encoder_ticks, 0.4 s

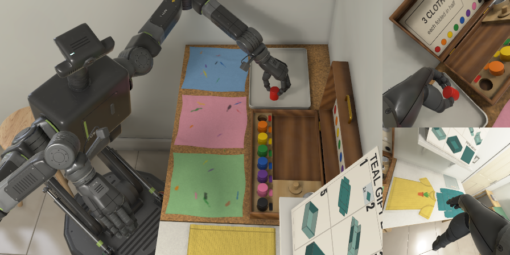R joints 135 56 -81 105 -89 97 -131, 476 -256 362, 0 0 -100, 100 0 0, 96, tips 15 -12 123, 21 106 124, 4 106 125, -13 107 122, -28 104 102. L joints 46 107 -49 109 79 -42 33, 422 547 85, 0 1 -100, -96 -27 0, 26, tips 15 -24 124, 24 -65 126, 6 -66 125, -10 -43 56, -22 -42 51. Torso joints 172. Base. Camera 1087 -566 1433, -46 45 -77, 77 64 -8
3582,2684,1130,3237,1031,3157,553,96,15,-12,123,21,106,124,4,106,125,-13,107,122,-28,104,102,2576,3266,1492,3285,2952,1573,2421,26,15,-24,124,24,-65,126,6,-66,125,-10,-43,56,-22,-42,51,172,0,0,2048

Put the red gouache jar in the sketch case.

3582,2684,1130,3238,1031,3156,553,96,15,-12,123,21,106,124,4,106,125,-13,107,122,-28,104,102,2570,3218,1550,3382,2872,1504,2509,11,16,-33,122,23,-58,123,6,-63,124,-11,-42,56,-21,-41,52,172,0,0,2048
